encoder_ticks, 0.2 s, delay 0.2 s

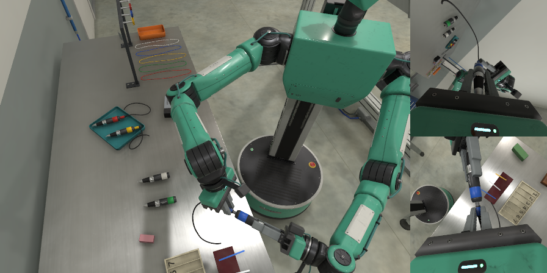R joints 80 37 -59 76 -90 96 -43, 717 -226 241, 8 36 -93, 98 -18 2, 11. L joints 63 -3 -35 45 117 -74 44, 734 -140 232, -18 -98 0, 54 -9 84, 25. Torso joints 639. Camera 999 -200 936, -57 -19 -80, -31 95 0
2960,2467,1382,2911,1023,3137,1562,11,2762,2017,1651,2555,3380,1204,2552,25,639

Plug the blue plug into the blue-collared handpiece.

2964,2448,1377,2904,1018,3133,1574,0,2761,2017,1651,2556,3381,1205,2551,0,639
